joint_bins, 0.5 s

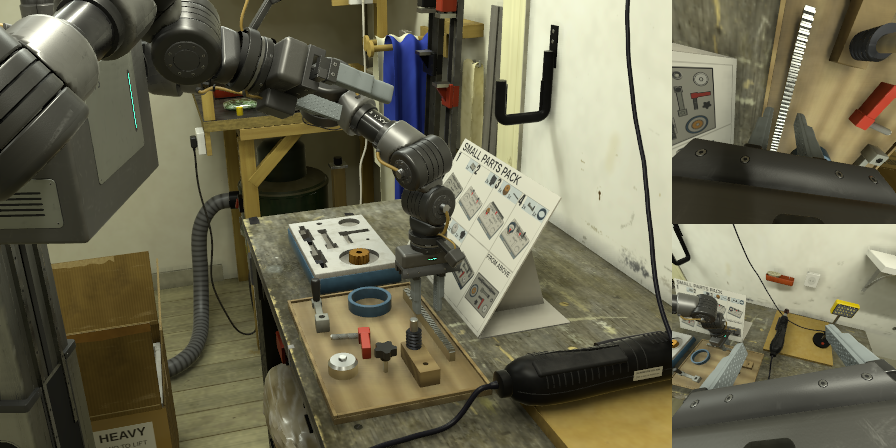R joints 114 60 -74 142 -71 -20 -52, 515 -238 534, 82 37 -43, 53 -78 34, 110. L joints 82 2 -119 49 -62 12 -111, 624 127 61, 0 0 -100, -95 -30 0, 30. Torso joints 927. Camera 549 -1079 722, -7 92 -38, 100 6 -4

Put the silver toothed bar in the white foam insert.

127 129 128 127 129 128 126 255 128 127 127 127 128 129 128 70 128
